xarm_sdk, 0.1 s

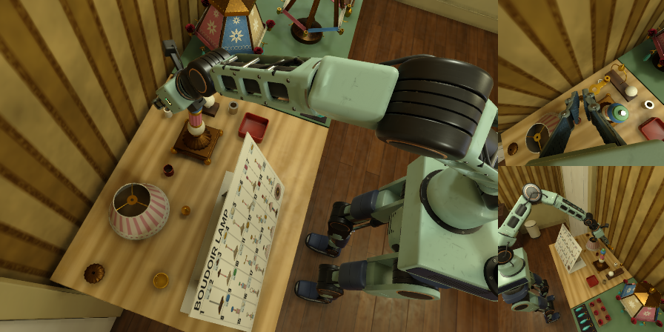R 740 -43 259, 54 -20 -82, -35 -94 -1, 10. Base. Camera 457 373 929, 3 -43 -90, -95 -30 11
arm.set_servo_cartesian([739.9, -42.9, 259.0, -179.6, -35.3, -20.7])
arm.set_gripper_position(64)
base.move(0.0, 0.0, 0.0)

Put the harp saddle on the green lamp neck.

arm.set_servo_cartesian([706.6, -51.6, 289.0, -179.7, -34.8, -22.2])
arm.set_gripper_position(51)
